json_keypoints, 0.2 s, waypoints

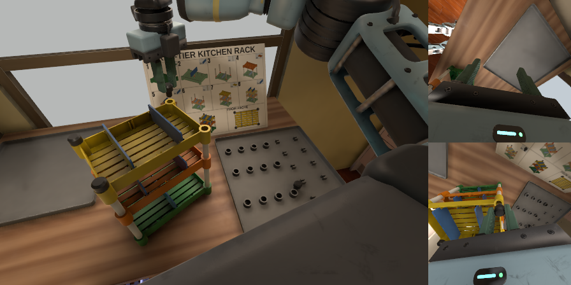R 542 -106 310, -1 0 -100, 45 -89 0, 22. L 520 339 274, 0 0 -100, 95 30 1, 80. Base. Camera 105 -33 546, 64 -29 -71, -41 -91 0
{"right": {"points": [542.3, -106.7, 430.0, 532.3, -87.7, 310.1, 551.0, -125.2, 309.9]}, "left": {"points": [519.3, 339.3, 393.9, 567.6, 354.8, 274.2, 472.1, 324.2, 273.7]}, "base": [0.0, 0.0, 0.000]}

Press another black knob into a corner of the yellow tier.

{"right": {"points": [541.3, -106.3, 424.0, 536.2, -96.9, 304.0, 545.3, -115.1, 303.9]}, "left": {"points": [519.1, 339.0, 394.1, 567.5, 354.5, 274.4, 472.0, 324.0, 273.9]}, "base": [0.0, -0.1, 0.000]}
